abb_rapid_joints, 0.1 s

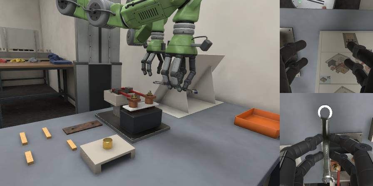R joints -31 25 37 41 134 128 -116, 546 82 168, 0 0 -100, 19 -98 0, 7, tips 18 -12 146, 18 11 146, -18 12 146, -18 -12 146. L joints -6 -61 59 115 121 147 48, 259 179 169, 0 0 -100, -20 98 0, 71, tips 18 44 147, 18 -43 146, -18 -44 147, -18 44 146. Torso joints 824. Base. Camera 948 -262 271, -86 45 -25, 46 89 5
T_ROB_R: MoveAbsJ [-31.1,25.1,36.7,40.6,134.0,128.3,-115.7], vmax, fine, tool0;
T_ROB_R: g_MoveTo 7.4;
T_ROB_R: Set_thumb [18.5,-11.9,146.0];
T_ROB_R: Set_index [18.4,11.5,145.7];
T_ROB_R: Set_middle [-18.4,11.9,145.8];
T_ROB_R: Set_ring [-18.4,-12.3,145.8];
T_ROB_L: MoveAbsJ [-5.9,-61.0,58.7,114.5,120.8,147.0,48.3], vmax, fine, tool0;
T_ROB_L: g_MoveTo 71.3;
T_ROB_L: Set_thumb [18.4,43.8,146.6];
T_ROB_L: Set_index [18.4,-43.5,146.5];
T_ROB_L: Set_middle [-18.4,-43.8,146.5];
T_ROB_L: Set_ring [-18.4,43.6,146.5];
Set_torso [823.9];
Set_base [0.0,0.0,0.0];

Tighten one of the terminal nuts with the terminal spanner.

T_ROB_R: MoveAbsJ [-32.2,28.1,33.3,37.8,137.7,122.6,-124.1], vmax, fine, tool0;
T_ROB_R: g_MoveTo 0.0;
T_ROB_R: Set_thumb [18.4,2.1,139.0];
T_ROB_R: Set_index [18.4,-4.5,138.7];
T_ROB_R: Set_middle [-18.4,-5.2,138.5];
T_ROB_R: Set_ring [-18.4,5.9,137.3];
T_ROB_L: g_MoveTo 72.0;
T_ROB_L: Set_thumb [18.4,44.0,146.6];
T_ROB_L: Set_index [18.4,-43.7,146.5];
T_ROB_L: Set_middle [-18.4,-43.6,146.5];
T_ROB_L: Set_ring [-18.4,43.9,146.5];
Set_base [0.1,0.0,0.0];
